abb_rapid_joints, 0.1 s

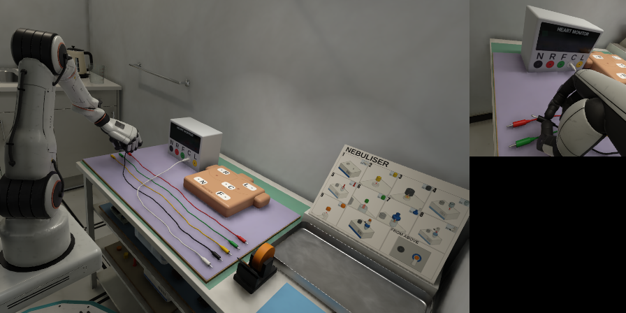R joints -52 17 111 -72 60 120, 537 371 858, 24 21 -95, 75 -65 5, 0, tips 25 52 155, 26 78 157, 9 63 93, -14 60 83, -31 58 75. Torso joints 400. Base. Camera -98 -721 1424, 74 54 -39, 64 -75 16
MoveAbsJ [-52.1,17.3,111.0,-72.3,59.9,119.9], vmax, fine, tool0;
g_MoveTo 0.0;
Set_thumb [24.5,52.4,154.5];
Set_index [26.4,78.4,156.6];
Set_middle [9.5,62.6,92.6];
Set_ring [-14.1,60.0,82.6];
Set_little [-30.8,58.3,75.1];
Set_torso [400.1];
Set_base [0.0,0.0,0.0];

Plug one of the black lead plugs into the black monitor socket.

MoveAbsJ [-50.9,21.5,105.0,-71.5,67.3,120.8], vmax, fine, tool0;
Set_thumb [24.6,56.5,152.5];
Set_index [27.0,74.6,154.6];
Set_middle [9.5,63.5,91.5];
Set_ring [-14.9,60.3,81.3];
Set_little [-30.7,58.9,74.2];
Set_base [0.0,0.3,0.0];
